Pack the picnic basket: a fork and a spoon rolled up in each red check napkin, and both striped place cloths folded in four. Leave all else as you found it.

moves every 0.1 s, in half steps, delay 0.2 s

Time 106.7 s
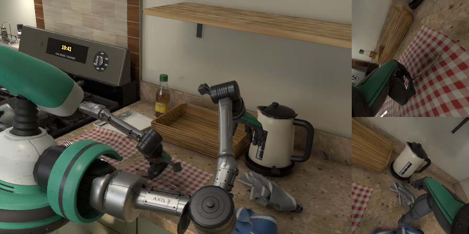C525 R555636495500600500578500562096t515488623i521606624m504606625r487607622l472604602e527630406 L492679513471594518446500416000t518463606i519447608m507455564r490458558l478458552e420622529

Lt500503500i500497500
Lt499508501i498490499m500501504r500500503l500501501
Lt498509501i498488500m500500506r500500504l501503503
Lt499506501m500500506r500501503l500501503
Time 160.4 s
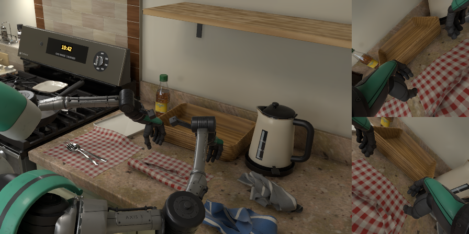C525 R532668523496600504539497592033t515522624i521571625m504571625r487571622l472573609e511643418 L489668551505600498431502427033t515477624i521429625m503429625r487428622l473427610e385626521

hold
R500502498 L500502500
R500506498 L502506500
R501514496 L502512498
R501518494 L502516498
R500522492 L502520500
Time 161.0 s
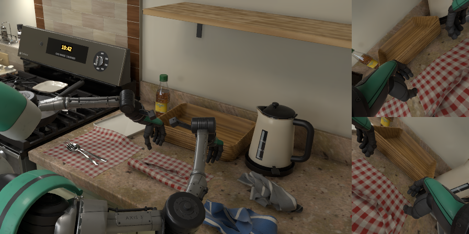C525 R532669523496600505539497592033t515522624i521571625m504571625r487571622l472573609e511644417 L489669551505600498431502427033t515477624i521429625m503429625r487428622l473427610e385626521

R500522492 L504522499
R502524491 L504522499
R502522491 L504522499
R501520494 L504520499
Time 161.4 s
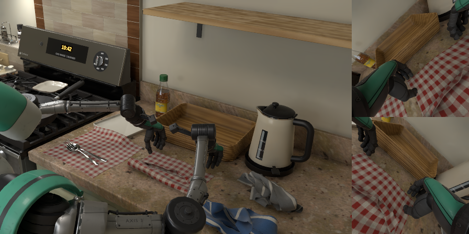C525 R532674521496600504539497592033t515522624i521571625m504571625r487571622l472573609e511645415 L490673551505600498431502427033t515477624i521429625m503429625r487428622l473427610e386628520

R499518496 L502516498
R499514496 L500512500
R500508498 L500508500
L500504500
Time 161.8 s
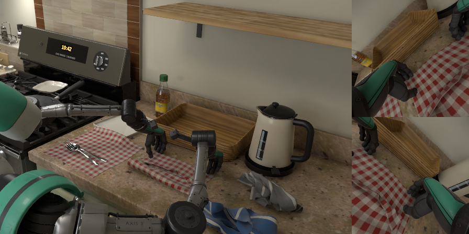C525 R533678520496600504539497592033t515522624i521571625m504571625r487571622l472573609e511647413 L491677551505600498431502427033t515477624i521429625m503429625r487428622l473427610e386630520

R502506500 L500506500
Lm501500500
Lt500501500
R500506500
Rt500499501m500501500
Lm500499501
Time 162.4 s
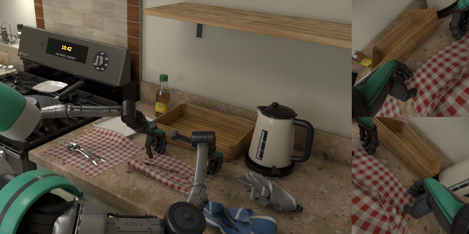C525 R533678520496600505539497592032t515523624i521571625m504571625r487571622l472573609e511647413 L491678551505600498432502427033t515477624i521429625m504429625r487428622l473427610e386631520

Lt501502501
R500504500t501500500i500499500m500498500r500499500l500499500 Lt500500501i500501501m500501501r500502500l500501500
Rt501504499i500498500m500499500r500494500l500495500 L500504498t501495500i500503500m500501500r500506500l500505500
R500504498t501510498i500495499m500498499 Lt501486497i500507499m500504499r500506500l500506500
R499504496t501517496i500492498m500496499l500496500 L498506498t502478494i499512497m500507498r500506500l500506500
Rt502522493i499489497m500494499l500498500 L497504496t502479493i499512497m500508498l500504500
R499500496t502522492i499488497m500493499r500498500l500498500 L495502497t501486495m500506499r500504500l500504500
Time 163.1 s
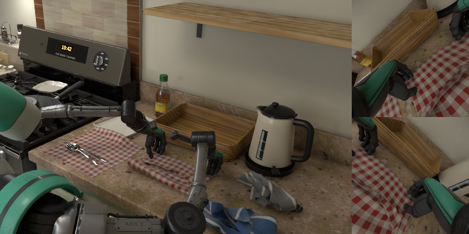C525 R532678519496600504539497592027t515527624i521568625m504570625r487567622l472569609e511647413 L491678551505600498431502427025t515472624i521433625m504431625r487433622l473431610e386631520

R499500494t502515494i500491498m500494499r500497500l500497500 L495502497i500505499m500504500r500504500l500504500
Rt501510496i500492498m500495499r500496500l500496500 L495500497t500498500m500503500r500504500l500504500
R499500496i500490497m500496499r500496500l500495500 L497500496t500496499i500505499m500503500r500503500
R497500496t501508497m500497500r500496500 L497500496t500496499i500505499r500503500l500503500
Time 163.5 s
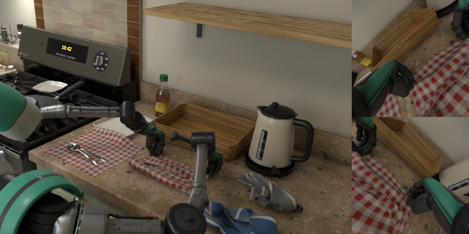C525 R532679518496600504539497592000t517547618i521560623m504562623r487564622l472566609e511647411 L490678550505600499431503427000t517453618i520443623m505439623r487438622l472436610e385631521

R497500496t501510496i499489497m500497500l501497500 L497500496t501493498i500507498m500503500
R497500496i499488497m500497500r500497500l501498500 L495500497m500503500r500502500l500503500
R499500496t501512495i499487496m500497500l500498500 Lt501490496i500509497m500504499r500502500
R499500494t501513494i500485495m500496499r500497500l500497500 L497500496t501489495i499510496m500504499r500502500l500502500e494492501
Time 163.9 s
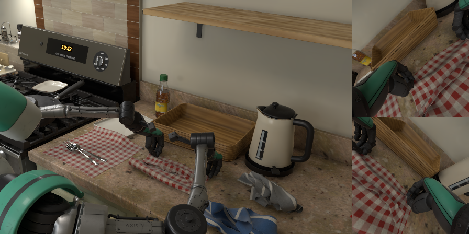C525 R532679518496600505539497592000t517548619i521560624m504558623r487559622l472561609e511647411 L489678549505600498431503427000t516453619i521444624m505442623r487442622l472440610e384631521

Rt502514493 Lt502488494i499512496r500502500l500502500
R499502496t502515492i499484494m500495498r500498500l500498500 L497502496t502487493i499513495m500504499r500502500
R499502496i498484494l500498500 L497502496t502486493r500502500l500502500
R499502496r500499500 Li500514495
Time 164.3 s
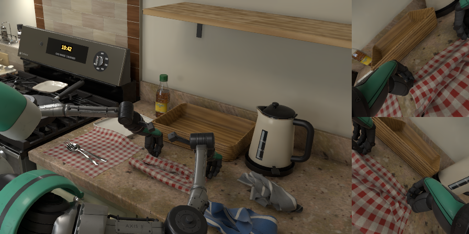C525 R532678517496600505539497592000t517549619i522559625m504556623r487556622l472558609e512647410 L489678549505600498432503427000t516451619i520443624m505446623r487445622l472443610e384629522

R500502498t502515493r500499500 L498502498m500503499r500501500
R500502498m501496499l500499500 Lt503486493m500504499r500501500l501501500
Rt502516492i499483493r500499500 Lt503485493i498514494r500502500
Rr500498500l500499500 L500502500l500501500
